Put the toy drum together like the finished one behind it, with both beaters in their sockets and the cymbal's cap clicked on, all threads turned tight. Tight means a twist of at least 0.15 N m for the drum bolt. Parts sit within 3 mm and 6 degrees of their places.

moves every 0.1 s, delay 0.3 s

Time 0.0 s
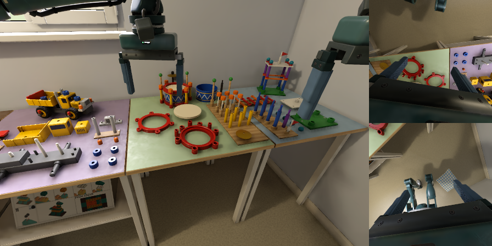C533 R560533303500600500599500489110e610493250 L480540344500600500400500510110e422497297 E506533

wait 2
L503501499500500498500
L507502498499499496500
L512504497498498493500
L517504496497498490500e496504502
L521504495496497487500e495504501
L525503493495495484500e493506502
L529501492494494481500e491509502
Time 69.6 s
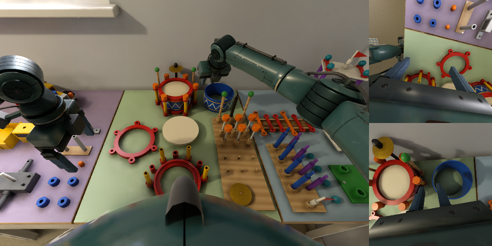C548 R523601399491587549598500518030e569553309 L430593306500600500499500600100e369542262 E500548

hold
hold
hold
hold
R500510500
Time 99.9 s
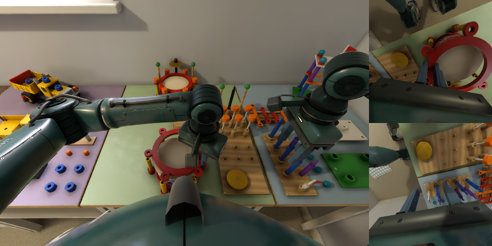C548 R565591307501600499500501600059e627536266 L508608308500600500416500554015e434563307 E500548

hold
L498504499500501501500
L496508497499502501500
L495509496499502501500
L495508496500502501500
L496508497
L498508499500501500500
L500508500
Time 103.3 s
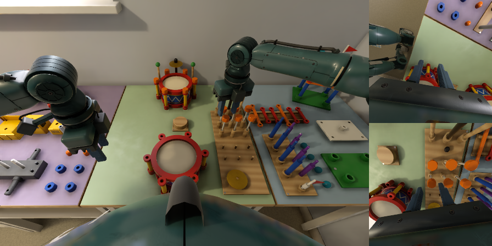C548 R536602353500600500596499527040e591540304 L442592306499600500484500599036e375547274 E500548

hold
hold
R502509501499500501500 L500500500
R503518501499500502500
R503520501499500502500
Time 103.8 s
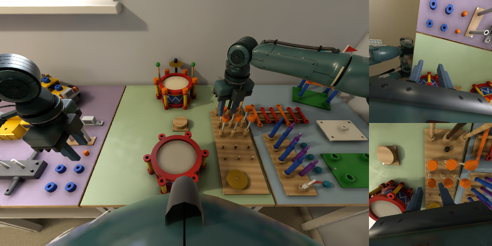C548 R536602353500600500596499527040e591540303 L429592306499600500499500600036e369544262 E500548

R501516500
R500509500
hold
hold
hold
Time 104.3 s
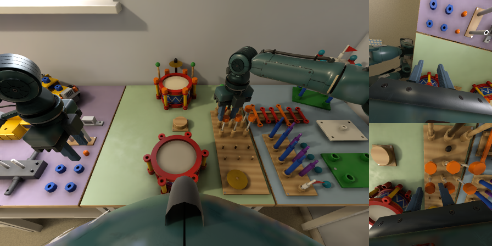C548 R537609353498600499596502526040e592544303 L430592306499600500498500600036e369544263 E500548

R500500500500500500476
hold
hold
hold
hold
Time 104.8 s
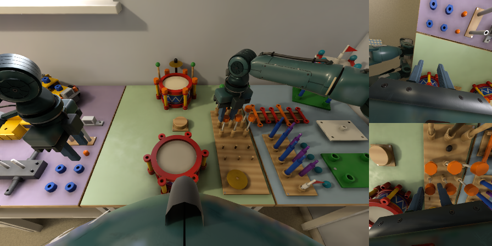C548 R537610353498600499596502527029e591545303 L430592306499600500498500600036e369544263 E500548

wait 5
R500493500
R500482500
R500473500
R499472500
R497467498e500483501
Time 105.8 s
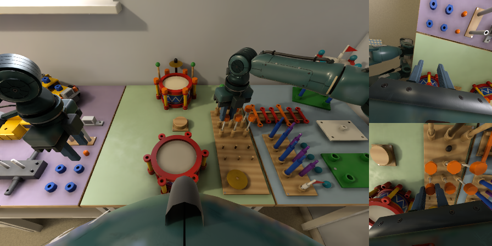C548 R537608353498600499596502527024e592544303 L430592306499600500498500600036e369544263 E500548

R492460495500498500500e497479502
R483461490500495500500e494481503
R471470483500492499500e487485506
R462482479500490499500e482490508
R459493477500490500500e479495509
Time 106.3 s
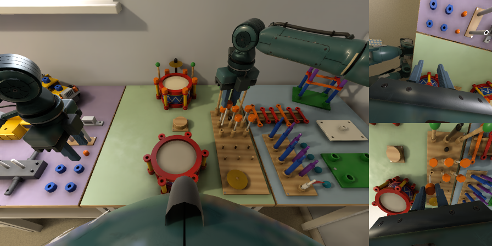C548 R534590352498600499596502528024e592536303 L430592306499600500498500600036e369544263 E500548

R457498475500489500500
R457500475500489500500
R456499475500489500500
R456500475500489500500
R457500475500488500500
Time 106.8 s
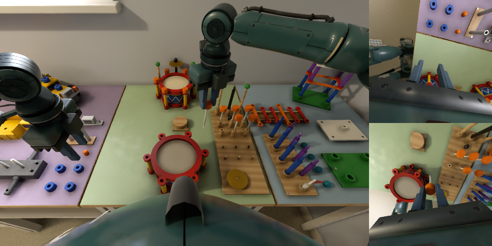C548 R513582340499600500589501546024e582531307 L430591306499600500498500600036e369544263 E500548

R457500475500488500500
R457499475500489500500e464495504
R457499475500489500500
R457500476500489500500 L500500500
R458501476500489500500
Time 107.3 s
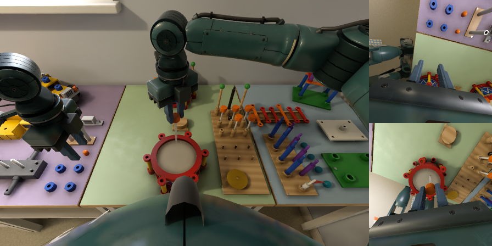C548 R490582326500600500577500564024e565531311 L430591306499600500498500600036e369544263 E500548

R467503481500491501500
R484505491
R496505498
hold
hold
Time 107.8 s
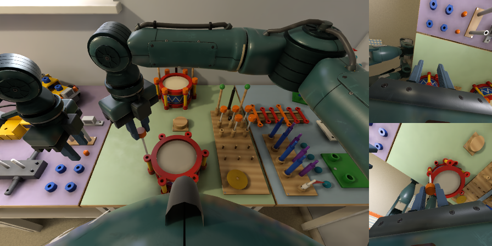C548 R470583314500600500564500577024e545530311 L430592306499600500498500600036e369544263 E500548

hold
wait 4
R501503501501500498500
R501506501
R500508501
R500509500
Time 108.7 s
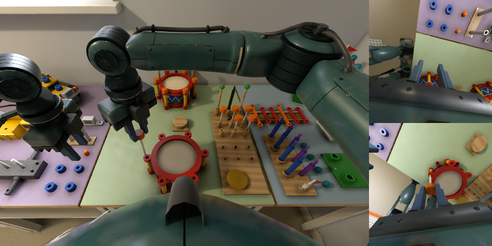C548 R469584314500600500564500577024e544531311 L430592306499600500498500600036e369544263 E500548

R500511500
R500514500
R500524500
R500535500e498515500
R500540500e497518499
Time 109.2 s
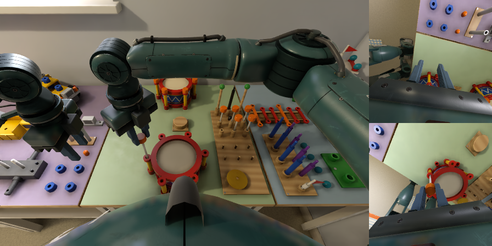C548 R470590315502600500564499577024e543533311 L430592306499600500498500600036e369544263 E500548

R500538500e497518499 Le501499501
R500527500500500500500
R500513500
R500504500
R500505500
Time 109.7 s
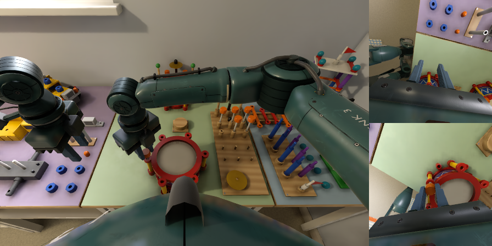C548 R470609315502600500564499577024e542542311 L429592306499600500498500600036e369544263 E500548

R500504500
hold
hold
R500503501500500500516
hold
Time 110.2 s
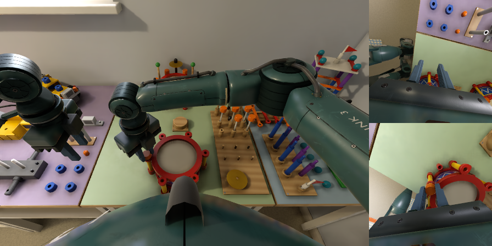C548 R469610315502600500564499577024e542544311 L430592306499600500498500600036e369544263 E500548

hold
hold
hold
hold
R500494500
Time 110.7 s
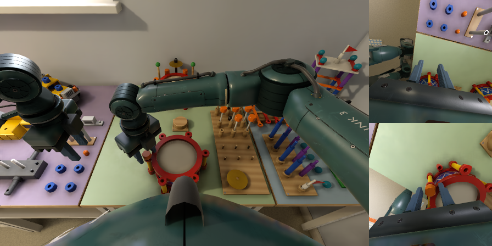C548 R469611315502600500564499577040e542544311 L430592306499600500498500600036e369544263 E500548

R500484499
R508478504500498500500
R523478511500495500500
R536484517500492500500 L507500502500488500500
R543492521500490500500 L518500504500467500500
R547499523499490500500e543494500 L527503505500452500500
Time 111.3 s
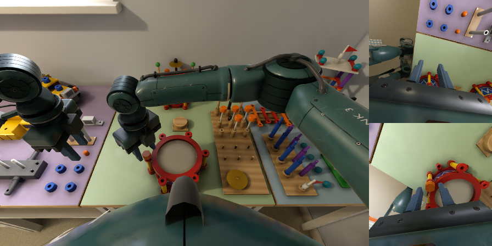C548 R471605315502600500563499578040e544541311 L430592306499600500498500600036e369544263 E500548

R547501523499490500500 L529507506500446500500e515506528
R547500523500489500500 L529510506500444499500e518507527
R547500523500489500500 L530510506501443499500e520510526
R547500523500490500500 L530511505500444500500e520512525
R547500523500490500500 L530510506500444500500
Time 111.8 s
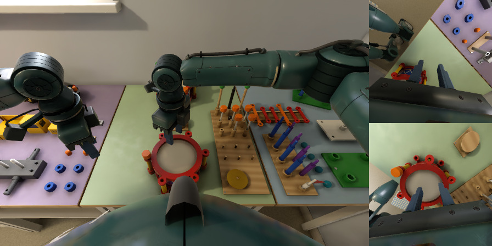C548 R493601326501600500549499587040e565537312 L439593308498600499440500580036e374547273 E500548

R548500523500490500500 L530510506501443499500
R547500523500489499500 L530510505501443499500
R547500523500489499500 L530511506501443499500
R548500523500489500500 L530513506500443500500
R547502523500490500500 L523511504500456500500
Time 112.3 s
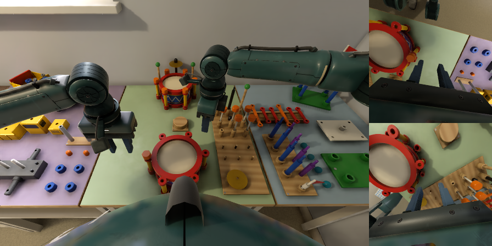C548 R522601340501600500529500596040e588537305 L457599311499600500403498478036e389555288 E500548

R544505522500490500500 L511509502500477500500
R533507516500492500500 L503506501
R516507508
R504505502
hold
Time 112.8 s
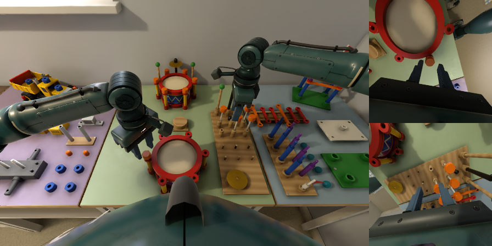C548 R544602351501600500511500599040e597539300 L468605314498600499442498418036e398561294 E500548

R499501500
Re499495501
hold
hold
hold
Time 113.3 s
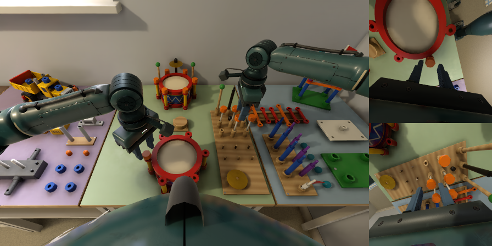C548 R548604353501600500508500600040e599540299 L468605314498600499443498418036e398561294 E500548

hold
R499506501498500500500 L500505500501492499500
R499512502497500500500 L500510500501485499500e498503497
R500514501 L500513500500482499500
R500511500 L500511501500484499500
R500506500 L500507500500490499500
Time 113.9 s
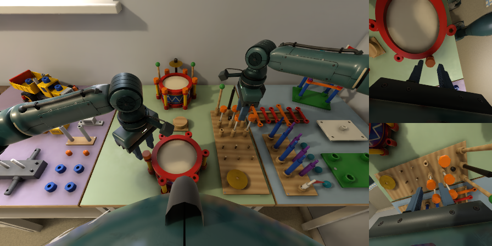C548 R548605353501600499508501600040e598539300 L468606314499600500446499416036e397562293 E500548

L500502500500496500500
hold
hold
R500500500500500500476 L500500500500500500482
hold
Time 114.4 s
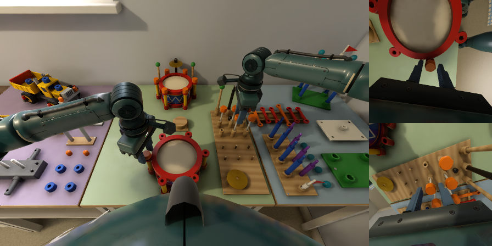C548 R548610354501600497508503600040e597541300 L468610314500600500467500406036e397564292 E500548

hold
hold
hold
hold
L500500500500500500490
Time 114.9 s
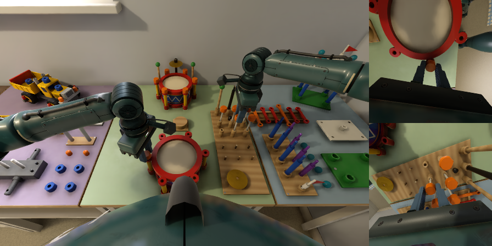C548 R548610354501600497508503600025e597541300 L468610314500600500467500406025e397564292 E500548

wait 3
R500498500
R500488500
R500477500
R500472500
R498472498500496500500
R491476490500479500500
R482481480500460500500
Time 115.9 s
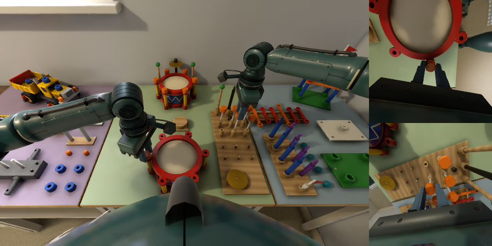C548 R548605354501600497508503600024e597539300 L468610314500600500467500406024e397564292 E500548

R477486475500450500500e498491501
R475489474500446500500e498492501
R475490474500446501500e498494501
R474490473500444501500e495496503
R475491474500445500500e493496504
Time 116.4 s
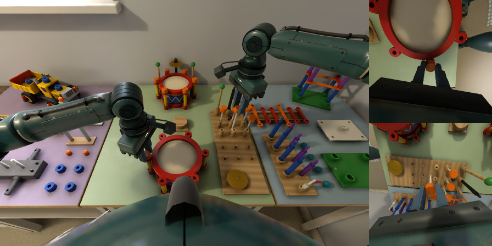C548 R541593346502600498459502591024e598534300 L468610314500600500467500406024e397564292 E500548

R474490474499445500500e491495505
R474490473499446501500e491496505
R474490473499446501500e489497506
R474491473499445501500e487498507
R476493475499449500500e487498507
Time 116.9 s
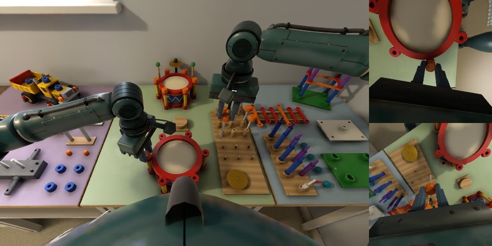C548 R528587332502600500401502511024e595531302 L468610314500600500467500406024e397564292 E500548

R485498484500468500500e490500505
R494503493500487500500e496502502
R499504499499497501500e500502500
hold
hold
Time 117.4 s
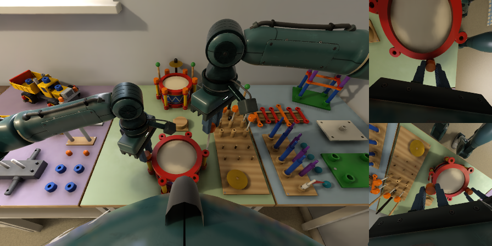C548 R516584319501600501429502430024e588530305 L468611314500600500467500406024e397564292 E500548

hold
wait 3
R501502499501500500500
R501505499
R501507499
R500509500
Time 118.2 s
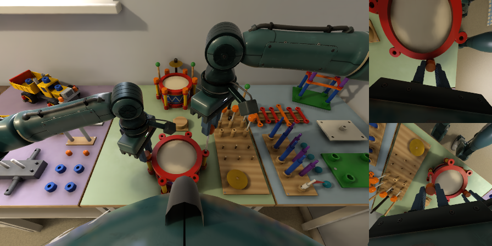C548 R515584319501600500431500428024e588530305 L468610314500600500467500406024e397564292 E500548

R500510500
R500514500500499500500
R500524500500495500500
R500535500500490500500
R500540501501487500500
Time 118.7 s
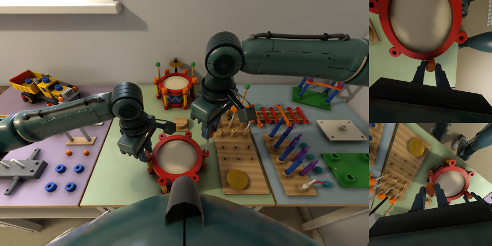C548 R516588319501600501431501428024e589532305 L468610314500600500467500406024e397564292 E500548

R500538501501487500500
R500525500500492500500
R500513500
R500507500
R500505500
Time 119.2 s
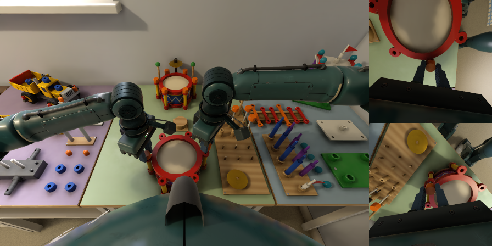C548 R516606319501600501444501417024e588542305 L468610314500600500467500406024e397564292 E500548

R501503500
hold
hold
R501504500500525500500e500500500 L500500500500525500500
R501504500500550500500 L500500500500550500500
R501504500500559500500 L500500500500559500500
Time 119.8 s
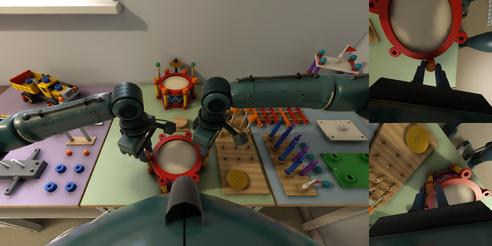C548 R515610319500600501447501415024e588544305 L468610314500600500467500406024e397564292 E500548

R501504500500560500500 L500500500501559500500
R501504501500561500500 L500500500501559500500e499489503
R501504501500561500500 L500500500501560500500
R501504501500561500500 L499500501501560500500
R501504501500561500500e500506499 L499500501501560501500
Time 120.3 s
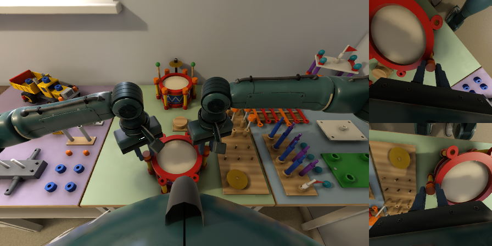C548 R515610319500600501402501479024e588545305 L468610314500600499409500458024e397561293 E500548

R501504501500561500500e501504499 L499500501501560501500
R502504501500561500500 L499500501501560501500
R502504501500561500500 L499500501501560501500
R502504500500560500500 L499500501501559501500
R502504500500561500500 L499500501501560501500e498490502
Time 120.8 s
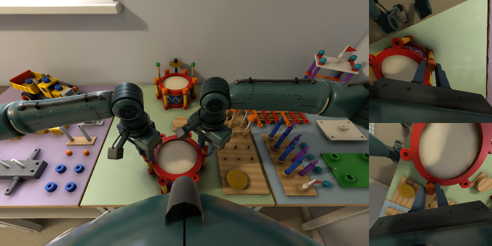C548 R515610319501600501438500578024e588549305 L469611314500600499423501564024e396556294 E500548

R502504500500561500500 L499500501501560501500
R502504500500561500500 L499500501502559500500
R502504500500561500500e502508497 L499500501502560500500
R502504499500560500500e502507497 L499500501501559500500
R502504499500561500500e502509497 L499500501501559500500
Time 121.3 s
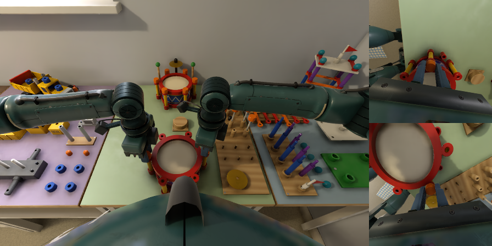C548 R515610319500600500543500590024e588553304 L469611314500600499523501597024e396552296 E500548

R502504499499562500500e501510497 L499500501502560500500
R502504499499561500500 L499500501502560500500
R501504499500561501500 L499500501501561500500
R501504499500557501500 L500500501501556500500e500493501
R501504499499536500500 L500500501501535500500
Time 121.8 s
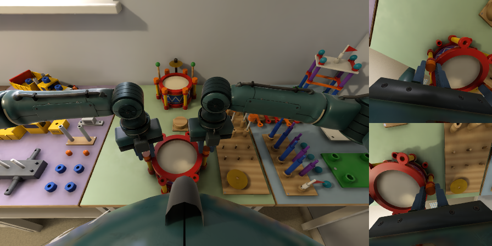C548 R515610319500600501600500500024e588557302 L469611314500600499597500522024e396549296 E500548

R501504499499514500500
hold
hold
hold
hold
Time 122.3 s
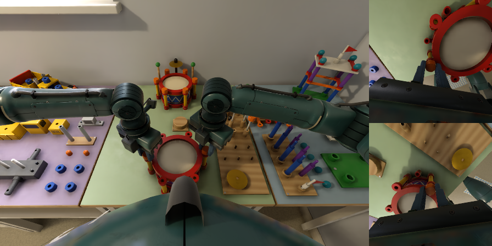C548 R516610319500600501572501431024e588561301 L468611314500600499586500449024e396547297 E500548

L500500501
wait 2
R501504499500494500512 L500500501500494500512
R501504499500486500500 L500500501500486500500
R500502500499469500500 L500500501500469500500
R500499500500453500500 L500500500500452500500
R500499500500446500500e502488503 L500500500500444500500
R500500500500445500500 L500500500500443500500e499503499
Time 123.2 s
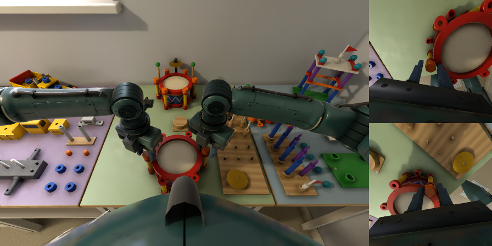C548 R516611319500600501582501443036e588561301 L468611314500600499593500462036e396547296 E500548

R500499500500444499500 L500500500500442500500
R500500500501444499500 L500500500500442500500
R500500500500444500500 L500500500500443499500
R500500500500444500500 L500500500499443499500
R500499500500445500500e501490502 L500501500499443500500e499505499
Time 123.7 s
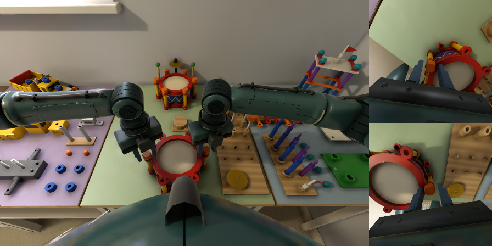C548 R516611319500600501592499539036e588556302 L468611314499600500579500561036e396550296 E500548

R500499500500444500500 L500501500500443500500
R500500500500444499500 L500500500500443500500
R500500500500444499500 L500500500499442500500
R500500500500444500500 L500500500499442500500e500505499
R500500501500445500500 L500500500500443499500
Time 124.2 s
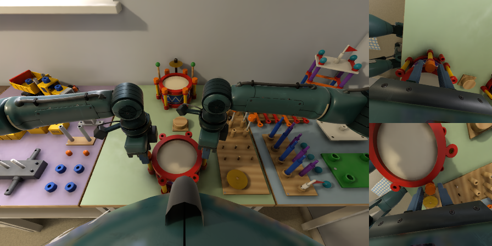C548 R516611319500600501513500599036e589552303 L468611314500600500485500599036e396553295 E500548

R500500500501445500500e499490502 L500500500500443500500
R500500500500444500500 L500500500499443500500
R500499500500444500500 L500500500500443499500
R500499500500444500500 L500501499500443500500
R500499500501445500500 L500500500500443500500e502506499
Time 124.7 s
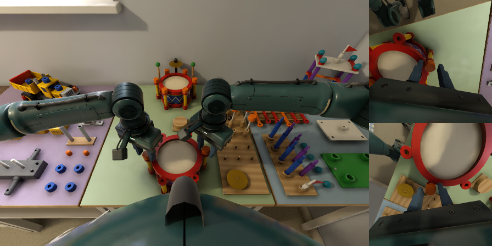C548 R516611319500600501421500561036e588548304 L468611314500600500406500534036e396557294 E500548

R500500500500445499500 L500500501500443500500
R501500500500444499500 L500500500499442499500
R500500500500448500500e499493501 L500500499499446499500
R500500500500467500500 L500500500500466500500
R500500500500488500500
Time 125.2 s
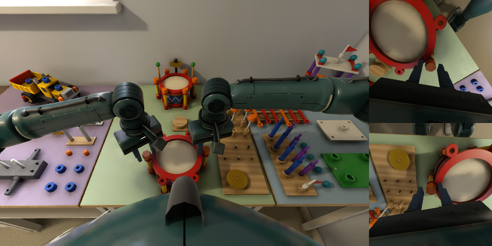C548 R516610319501600501407501463036e588546305 L468611314499600500425499434036e397561293 E500548

hold
L500500500500500500500
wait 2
R499500500500500500482 L501500499500500500482
R498500500500504500500 L501500499500504500500
R499500500500525500500 L501500499500525500500
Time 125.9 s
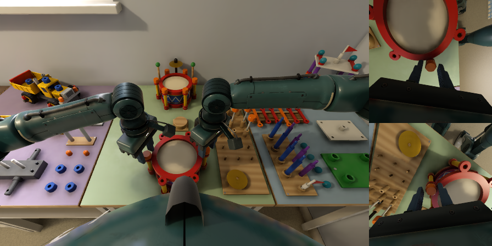C548 R516611319500600501429501430036e588544305 L468611314500600500458500409036e397564292 E500548

R500500500500548500500 L500500500500547500500e498490503
R500500500500558500500 L500500500500558500500
R500500500500560500500 L500500500501560500500
R500500500500560500490e502504499 L500500500501560500500
R500500500500561501500 L500500500501561500490
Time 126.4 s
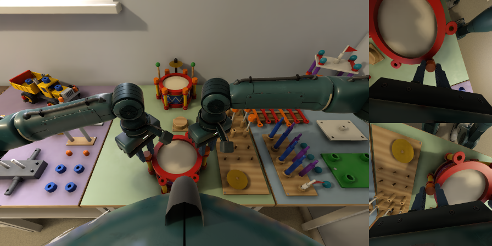C548 R515611319500600501409501459024e588545305 L469611314500600500429500430024e397562293 E500548

R500500500500560501500 L500500500501560500500
R500500500500560501500 L500500500501560501500e499489503
R500500500500560501500 L500500500501561501500
R500500500500560500500 L500501500501560501500
R499500500500560500500e501505499 L500501500501560501500
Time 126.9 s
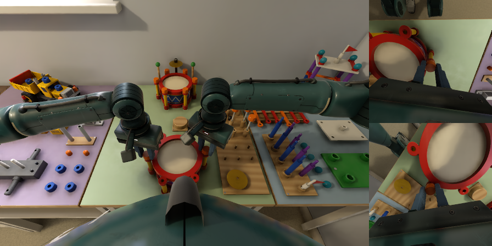C548 R515610319500600500423500564024e588548304 L469611314500600500406500533024e396558294 E500548

R499500500501560501500 L500500500501560501500
R499500500501560501500 L500500500501560500500
R500500500500560500500 L500501500501560500500
R500501500500560500500e500507498 L500501501501560500500e501491503
R500501500501559501500 L500500500501559500500
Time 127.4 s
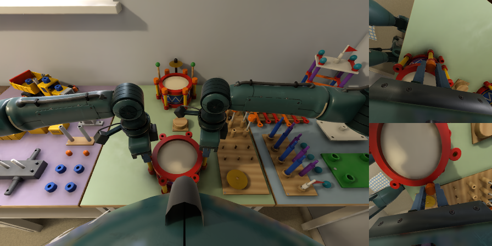C548 R515611319500600500524500597024e588552304 L469611314500600499489501599024e396554295 E500548

R499500500501560500500 L500500500501560500500
R499500500500560500500 L500500500501560500500
R499501500500559501500e500507498 L500500500501560499500
R500501500500560500500 L500500500501560499500
R500500500500560500500 L501500501501560499500e500493501
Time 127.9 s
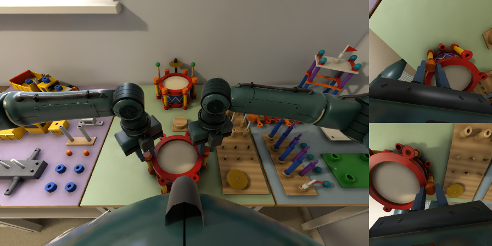C548 R515611319500600501598499521024e588557302 L469611314499600499584501553024e396550296 E500548

R500500500500556501500 L501500501501556500500
R499500500500536500500 L501500500501536500500
R499500500500513500500
L500500500
hold
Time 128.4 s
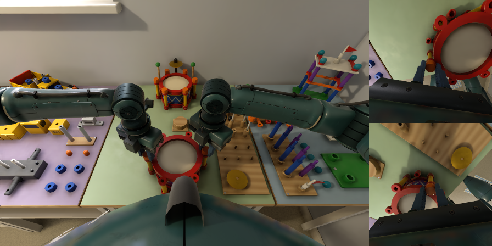C548 R516611319500600501564500423024e588561301 L469611314499600499586500449024e396547297 E500548

R499500499500498500512 L501500500500499499512
R499500499500494500500 L501500500500494499500
R499500499500486501500 L501500500501486500500
R501500500500468500500 L500500500500468500500
R501500500500452500500 L500500500500451500500e499504499
